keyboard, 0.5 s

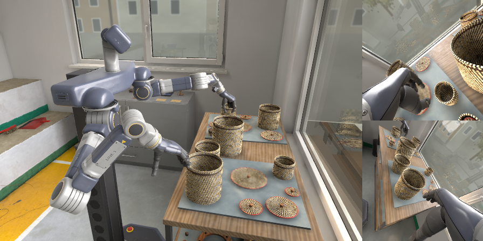R -47 490 737, 3 100 2, 85 -3 53, 96, tips 15 -12 123, 21 106 124, 4 106 125, -13 107 122, -28 104 102. L 310 580 1527, 3 100 -1, -97 3 24, 15, tips 15 -26 124, 15 -68 126, 7 -43 74, -10 -40 66, -21 -39 60. Base. Camera 752, 0 39 92, 100 1 0

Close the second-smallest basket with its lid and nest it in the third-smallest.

L> d29 r20 w8 q7 x1
